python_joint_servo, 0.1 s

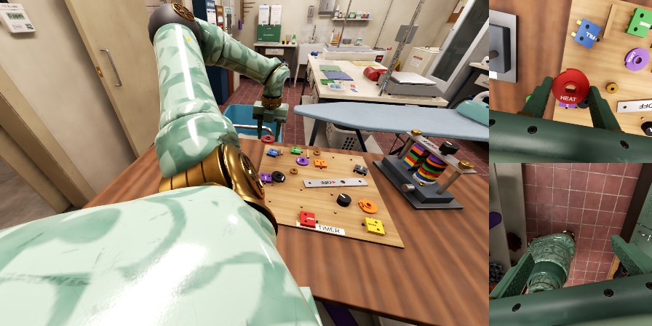R joints 115 60 -95 114 -118 116 -165, 444 -281 175, 0 0 -100, 0 -100 0, 110. L joints 38 124 -58 96 -83 76 22, 251 657 135, 1 3 -100, 93 -37 0, 51. Torso joints 289. Base. Head 83 38. Camera 96 86 476, 9 78 -62, 99 -12 0
right.servo_j([2.008, 1.046, -1.656, 1.994, -2.062, 2.030, -2.871])
right.gripper.move(0.110)
left.servo_j([0.669, 2.164, -1.018, 1.676, -1.455, 1.330, 0.387])
left.gripper.move(0.051)
torso.move(0.289)
base.move(0.000, 0.000, 0.000)
head.move(1.452, 0.670)

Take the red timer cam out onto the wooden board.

left.servo_j([0.614, 2.031, -0.999, 1.679, -1.525, 1.221, 0.539])
left.gripper.move(0.047)
head.move(1.451, 0.670)
